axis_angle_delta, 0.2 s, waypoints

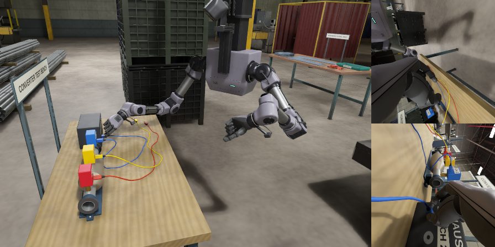R 645 -451 58, 62 -44 -65, 70 68 21, 2, tips 15 34 124, 21 57 125, 5 44 63, -12 43 56, -28 40 51. L 477 247 197, 62 -52 -58, 73 65 20, 17, tips 15 -24 124, 22 -69 126, 5 -43 74, -11 -40 66, -27 -38 60. Base. Camera 1414 728 708, -73 -56 -39, -61 79 2

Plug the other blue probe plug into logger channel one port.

right position: 0.5 -0.4 0.1; rotation: -0.77 -0.61 -0.20 0.3; gripper: 0.0; thumb: 0.7 3.3 -1.6; index: -0.2 -3.2 -1.8; middle: 0.0 0.0 0.0; ring: 0.0 0.0 0.0; little: 0.0 0.0 0.0
left position: 0.1 -0.1 0.0; rotation: -0.76 -0.65 -0.07 0.1; gripper: 1.7; thumb: -0.1 0.0 0.1; index: 0.0 -0.1 0.0; middle: 0.0 0.0 -0.1; ring: 0.0 0.0 0.0; little: 0.0 0.0 -0.1
base: 0.0 0.0 0.0
